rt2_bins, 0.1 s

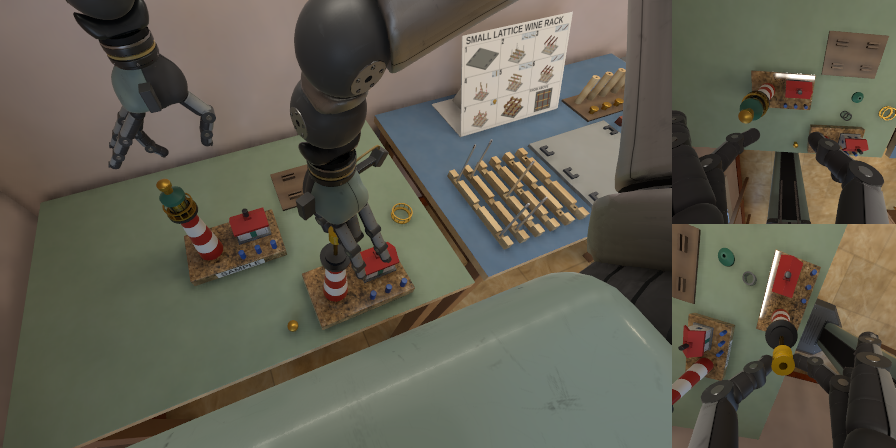R 363 -118 1099, -3 -2 -100, -92 -40 4, 17, tips 0 -20 144, 23 87 141, 0 16 146, -23 78 145. L 584 76 1165, 0 1 -100, 0 -100 -1, 55, tips 0 37 145, 23 -102 129, 0 -36 147, -23 -103 129. Base. Head -21 57. Camera 121 -25 1531, 50 -19 -84, -36 -93 0

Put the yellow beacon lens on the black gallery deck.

0 128 128 125 128 128 128 249 128 128 128 128 128 128 128 128 128 128 128 128 128 128 128 128 128 128 142 128 128 128 128 128 128 128 128 128 128 128 128 128 128 128 128 128
